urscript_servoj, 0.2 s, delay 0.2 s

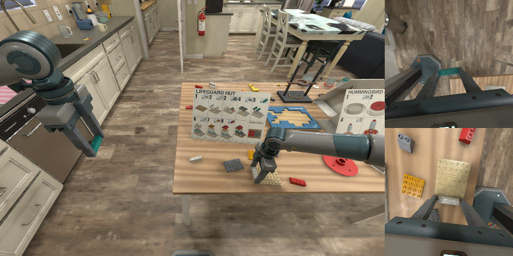R joints 72 55 -101 111 -110 70 -25, 510 -311 24, 0 0 -100, -100 7 0, 78. L joints 105 62 -88 132 -74 97 -14, 432 299 348, 0 0 -100, 100 8 0, 63. Torso joints 763. Base. Head 0 45. Camera 137 0 711, 71 0 -71, 0 -100 0
servoj([1.2581, 0.9555, -1.7658, 1.9453, -1.9257, 1.2247, -0.4296]) # right
rq_move(101) # right
servoj([1.8393, 1.0870, -1.5344, 2.3081, -1.2949, 1.6888, -0.2517]) # left
rq_move(130) # left
set_torso([0.763])
set_base([0.000, 0.000, 0.0000])
set_head([0.0010, 0.7814])

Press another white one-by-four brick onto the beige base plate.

servoj([1.3761, 0.9906, -1.7354, 2.0324, -1.8225, 1.3264, -0.2779]) # right
rq_move(151) # left
set_base([0.000, 0.000, 0.0003])
